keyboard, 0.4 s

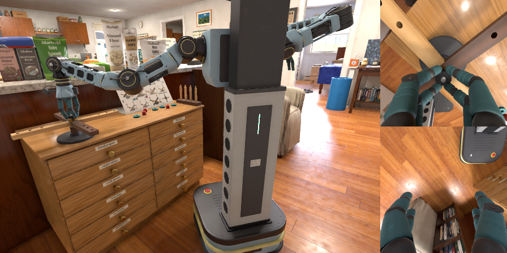R 576 104 1321, 0 100 0, -98 0 -21, 112, tips 19 -66 131, 19 66 131, -19 66 131, -19 -66 131. L -545 240 878, 1 100 0, -14 0 99, 5, tips 19 11 130, 19 -11 130, -19 -10 130, -19 8 130. Base. Camera 1036, -1 34 94, 100 3 0

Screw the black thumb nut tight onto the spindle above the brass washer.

L> s1 e33 x5
